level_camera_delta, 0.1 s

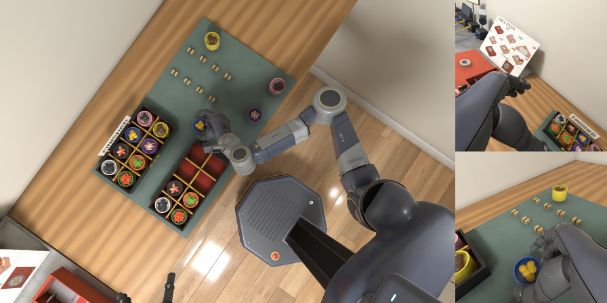R -80 990 139, -64 77 5, 8 0 100, 40, tips 15 9 124, 15 84 126, 6 43 74, -10 40 66, -21 39 60. L -169 648 -267, -29 60 75, 92 -4 39, 96, tips 15 12 123, 21 -106 124, 4 -106 125, -13 -107 122, -28 -104 102. Camera 1060, 1 100 5, 100 -1 0

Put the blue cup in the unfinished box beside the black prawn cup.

R500508499500500500495t500505501i500496500m499500500r500500500l500500500 L500500500500500500500
